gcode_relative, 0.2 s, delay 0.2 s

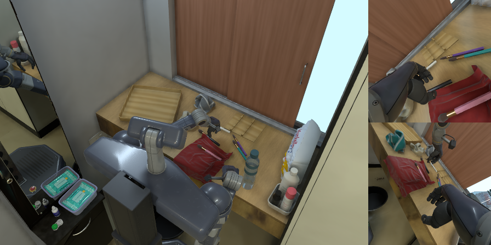R 368 -107 914, 7 4 -100, 85 53 8, 40, tips 15 19 124, 21 74 126, 4 74 125, -12 75 122, -28 77 109. L 620 127 878, 0 2 -100, -100 7 0, 30, tips 15 -24 124, 21 -69 126, 4 -69 125, -13 -70 122, -28 -71 109. Base. Camera -453 -498 2235, 55 43 -72, 60 -80 -1

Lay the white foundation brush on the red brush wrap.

T2 G91 G1 X30.9 Y9.0 Z-4.7 A0.0 B0.0 C1.1 S29.5
